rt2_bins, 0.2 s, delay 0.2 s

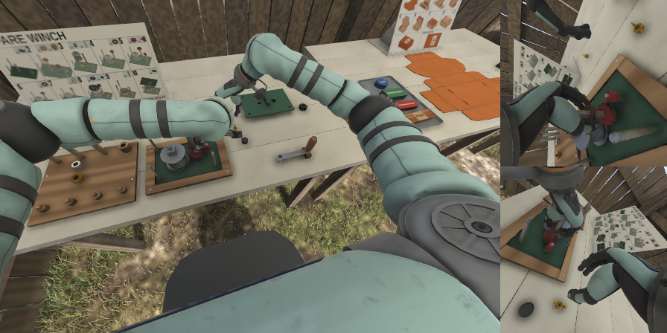R 546 -84 117, 0 0 -100, 34 94 0, 37, tips 12 14 104, 20 64 105, 5 64 105. L 476 42 80, -8 35 -93, -98 -21 1, 29, tips 13 -19 104, 20 -59 106, 5 -61 105. Base. Camera 130 -22 499, 47 -17 -87, -28 -96 4

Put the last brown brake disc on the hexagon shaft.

0 128 128 128 128 128 128 138 128 128 128 128 128 128 128 128 128 128 128 121 128 128 128 211 128 128 128 128 128 128 128 128 128 128 128 128
